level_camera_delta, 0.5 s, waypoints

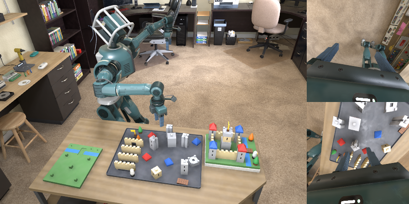R -11 791 957, 0 100 1, 42 1 -91, 50. L 90 690 1805, 0 100 0, -23 0 -97, 110. Base. Camera 1006, -3 57 82, 100 5 0

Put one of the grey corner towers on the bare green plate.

R489524497500573501500 L500500500 B500500500
